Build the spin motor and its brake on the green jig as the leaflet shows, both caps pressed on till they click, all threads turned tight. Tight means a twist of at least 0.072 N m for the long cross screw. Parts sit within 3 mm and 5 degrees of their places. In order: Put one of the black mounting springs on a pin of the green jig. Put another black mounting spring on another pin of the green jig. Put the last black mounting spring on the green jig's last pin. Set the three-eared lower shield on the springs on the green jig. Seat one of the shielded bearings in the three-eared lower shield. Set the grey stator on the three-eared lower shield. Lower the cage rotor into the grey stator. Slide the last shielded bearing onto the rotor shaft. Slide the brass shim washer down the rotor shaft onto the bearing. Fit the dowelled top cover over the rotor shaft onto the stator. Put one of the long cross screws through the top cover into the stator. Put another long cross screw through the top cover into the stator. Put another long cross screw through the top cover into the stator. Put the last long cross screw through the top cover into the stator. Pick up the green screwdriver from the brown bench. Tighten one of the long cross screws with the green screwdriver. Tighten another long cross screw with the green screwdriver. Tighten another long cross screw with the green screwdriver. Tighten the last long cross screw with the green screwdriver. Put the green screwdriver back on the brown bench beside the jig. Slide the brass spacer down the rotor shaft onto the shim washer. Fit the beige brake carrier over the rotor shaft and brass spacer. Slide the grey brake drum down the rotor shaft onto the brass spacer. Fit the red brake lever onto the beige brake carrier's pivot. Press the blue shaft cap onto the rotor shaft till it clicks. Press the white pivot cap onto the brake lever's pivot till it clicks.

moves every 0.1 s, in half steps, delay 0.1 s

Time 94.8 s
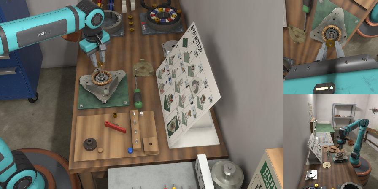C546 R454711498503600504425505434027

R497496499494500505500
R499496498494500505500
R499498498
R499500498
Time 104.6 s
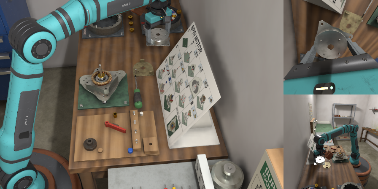C546 R514715546501600500417501445095

R394442414499518503500
R394442414501518502500
R396442415500518500500
R396442415500520500500
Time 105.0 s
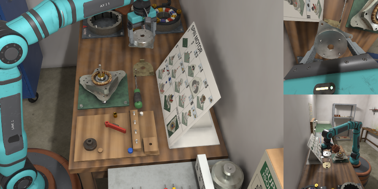C546 R496706531500600500411500454095

R395442416500520500500
R394442414500518500500
R395442416500518500500
R395446416499518503500
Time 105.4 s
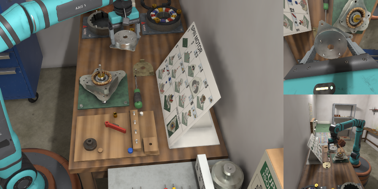C546 R479697517501600500407501464095

R395462417499518503500
R401486421500518500500
R422530438500514500500
R448572457
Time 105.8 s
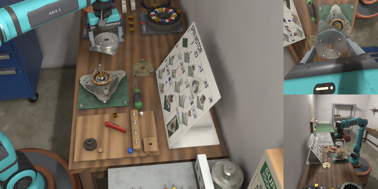C546 R461690502500600500403500474095

R475602478
R489612490500502500500
R496614495
R497610497
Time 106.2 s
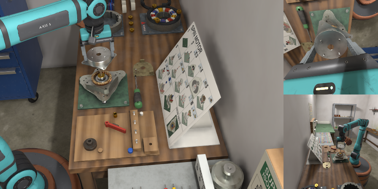C546 R455705497500600500402500478095

R497594499
R497574499
R497546499
R499524498
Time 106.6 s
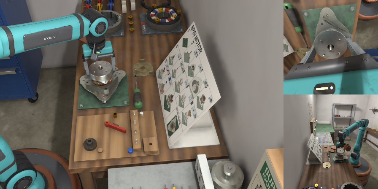C546 R455723497500600500402500478095

R499508498
hold
hold
R497498499
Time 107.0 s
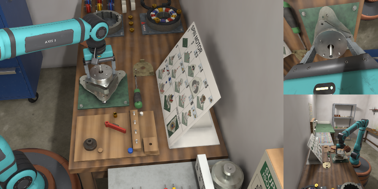C546 R455726497500600500402500478095

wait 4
R500498500
hold
hold
hold
R497498499
R497502499
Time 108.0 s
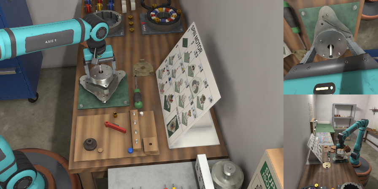C546 R455726497500600500402500478095

R498506501
R498510501
R498512501
R497512499
